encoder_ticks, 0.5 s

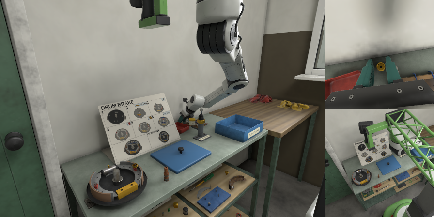R joints 79 63 -116 58 -80 18 -30, 848 -334 827, 63 1 -78, 1 -100 0, 30. Torso joints 557. Base. Camera -78 554 1313, 76 -59 -29, -62 -78 -3
2942,2766,730,2711,1135,2255,1709,30,557,0,0,2048

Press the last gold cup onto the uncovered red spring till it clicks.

2937,2748,741,2691,1144,2256,1681,0,557,0,0,2048
